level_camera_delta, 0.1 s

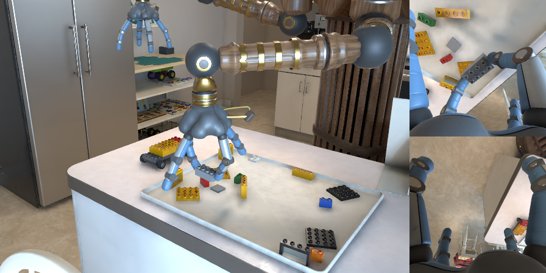R -256 207 1681, 0 100 0, 37 0 -93, 195, tips 0 -110 179, 109 0 179, 0 109 179, -109 0 179. L 11 424 904, 5 100 4, 67 -1 -74, 60, tips 0 39 179, 132 0 168, 0 -41 179, -132 0 168. Base. Camera 1439, 0 35 94, 100 -1 0

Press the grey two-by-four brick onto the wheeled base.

R501500500500500500500r500500500 L467501545501497500485t500496499i500500500m500505498r500500500 B500500500
